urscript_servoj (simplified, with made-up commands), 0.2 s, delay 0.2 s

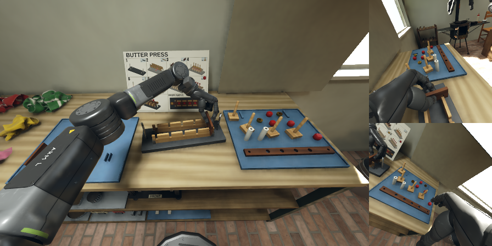R joints 4 82 48 119 88 -98 24, 370 -435 259, 0 0 -100, 100 0 0, 96, tips 15 -12 123, 21 106 124, 4 106 125, -13 107 122, -28 104 102. L joints 92 9 -78 47 121 -74 -32, 570 -50 94, -41 -17 -90, -30 95 -4, 3, tips 15 -37 124, 23 -54 125, 6 -55 125, -10 -43 56, -22 -42 51. Torso joints 192. Base. Head 6 37. Camera 154 6 496, 69 8 -72, 10 -99 -2
right: servoj([0.0716, 1.4306, 0.8371, 2.0842, 1.5324, -1.7157, 0.4118])
right: rq_move(0)
right: set_thumb([0.015, -0.012, 0.123])
right: set_index([0.021, 0.106, 0.124])
right: set_middle([0.004, 0.106, 0.125])
right: set_ring([-0.013, 0.107, 0.122])
right: set_little([-0.028, 0.104, 0.102])
left: servoj([1.5997, 0.1557, -1.3679, 0.8222, 2.1037, -1.2930, -0.5604])
left: rq_move(247)
left: set_thumb([0.015, -0.037, 0.124])
left: set_index([0.023, -0.054, 0.125])
left: set_middle([0.006, -0.055, 0.125])
left: set_ring([-0.010, -0.043, 0.056])
left: set_little([-0.022, -0.042, 0.051])
set_torso([0.192])
set_base([0.000, 0.000, 0.0000])
set_head([0.1002, 0.6484])

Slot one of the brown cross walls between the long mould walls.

left: servoj([1.5826, 0.1504, -1.3715, 0.8157, 2.0908, -1.2850, -0.5696])
left: rq_move(255)
left: set_thumb([0.017, -0.052, 0.119])
left: set_index([0.022, -0.045, 0.122])
left: set_middle([0.005, -0.049, 0.122])
left: set_ring([-0.010, -0.043, 0.055])
left: set_little([-0.021, -0.042, 0.051])
set_base([0.000, 0.000, 0.0001])
